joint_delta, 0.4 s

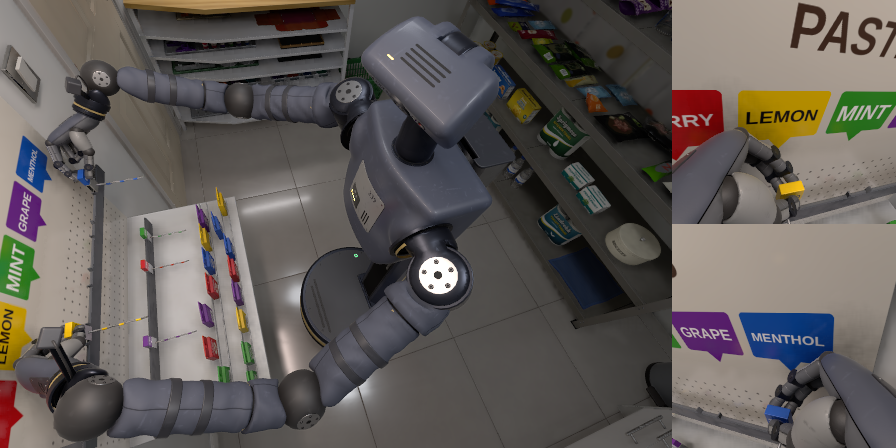R joints 65 37 -30 61 81 -70 22, 714 -267 332, 0 70 -71, 100 -1 -1, 7, tips 15 36 124, 24 58 125, 6 58 125, -10 43 56, -22 42 51. L joints 61 20 -27 71 60 -69 39, 719 97 334, 0 -72 -70, -100 0 0, 7, tips 15 -36 124, 24 -58 125, 6 -58 125, -10 -42 56, -22 -42 51. Torso joints 739. Base. Camera 346 311 948, -23 -42 -88, -94 31 9

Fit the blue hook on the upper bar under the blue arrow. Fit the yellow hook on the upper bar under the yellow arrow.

R474502498503505522487493t501514495i499493497m500493497r500500500l500500500 L472500500502497522487493t501486495i499507497m500506497r500500500l501501501 B500500500
